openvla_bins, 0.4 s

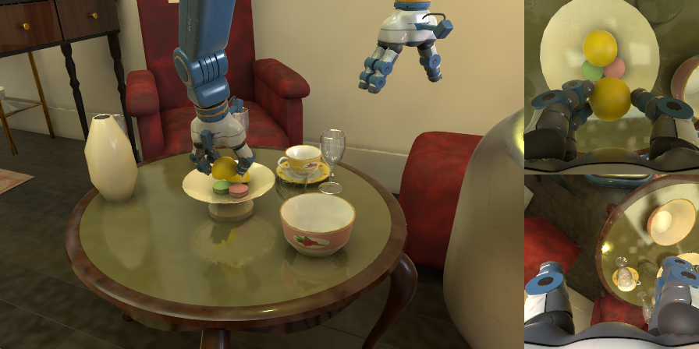R 260 -182 768, 3 89 45, -93 19 -30, 115, tips 0 -72 116, 15 70 117, -15 70 117. L -73 -22 837, 14 76 63, 90 17 -41, 44, tips 0 34 116, 16 -29 117, -17 -36 117. Camera 488, -3 -89 -45

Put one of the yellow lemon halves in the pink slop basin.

128 128 128 128 128 128 255 128 128 128 128 128 128 128 128 128 186 132 96 95 142 110 65 128 128 128 128 128 128 128 128 128
